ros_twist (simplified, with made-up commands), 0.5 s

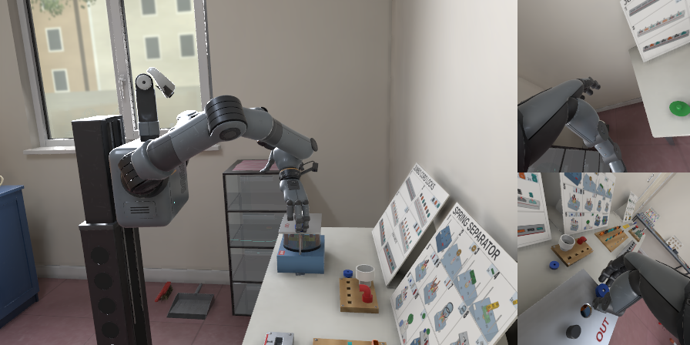R 513 -116 149, -1 -2 -100, 15 -99 2, 32, tips 17 22 124, 26 71 124, 6 72 124, -13 40 67. L 461 330 213, 0 0 -100, -96 -28 0, 96, tips 17 32 109, 31 -126 110, 6 -127 111, -20 -126 107. Base. Camera 479 -1294 573, -7 97 -22, 100 6 -5

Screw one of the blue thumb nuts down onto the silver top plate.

right_twist: {linear: {x: -0.003, y: 0.004, z: -0.001}, angular: {x: 0.02, y: 0.02, z: 1.96}}
right_gripper: {position: 0.033}
right_thumb: {thumb_x: 0.000, thumb_y: 0.000, thumb_z: 0.000}
right_index: {index_x: 0.000, index_y: 0.000, index_z: 0.000}
right_middle: {middle_x: 0.000, middle_y: 0.000, middle_z: 0.000}
right_ring: {ring_x: 0.000, ring_y: 0.000, ring_z: 0.000}
left_twist: {linear: {x: 0.000, y: 0.000, z: 0.000}, angular: {x: 0.00, y: 0.00, z: 0.00}}
left_gripper: {position: 0.096}
left_thumb: {thumb_x: 0.000, thumb_y: 0.000, thumb_z: 0.000}
left_index: {index_x: 0.000, index_y: 0.000, index_z: 0.000}
left_middle: {middle_x: 0.000, middle_y: 0.000, middle_z: 0.000}
left_ring: {ring_x: 0.000, ring_y: 0.000, ring_z: 0.000}
cmd_vel: {linear: {x: 0.000, y: 0.000}, angular: {z: 0.000}}
